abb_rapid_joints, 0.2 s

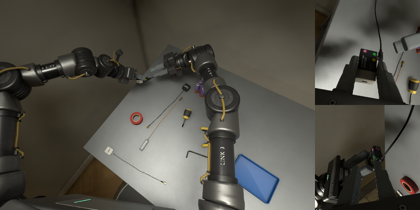R joints 86 9 -103 32 -38 72 151, 683 -28 118, -18 90 -39, -19 -42 -89, 22. L joints 100 23 -110 87 -35 7 146, 656 40 102, 30 -56 -77, -32 -82 47, 29. Torso joints 660. Base. Camera 206 -153 793, 41 12 -90, 12 -99 -7
T_ROB_R: MoveAbsJ [86.4,9.0,-103.3,32.3,-37.9,71.6,150.9], vmax, fine, tool0;
T_ROB_R: g_MoveTo 22.1;
T_ROB_L: MoveAbsJ [100.2,22.5,-110.2,86.7,-34.8,6.6,145.9], vmax, fine, tool0;
T_ROB_L: g_MoveTo 29.1;
Set_torso [660.1];
Set_base [0.0,0.0,0.0];

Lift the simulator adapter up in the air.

T_ROB_R: MoveAbsJ [86.2,8.7,-103.2,32.1,-37.8,71.6,150.9], vmax, fine, tool0;
T_ROB_L: MoveAbsJ [100.2,22.5,-110.1,86.7,-34.9,6.6,145.9], vmax, fine, tool0;
T_ROB_L: g_MoveTo 0.3;
Set_base [0.2,0.0,0.0];
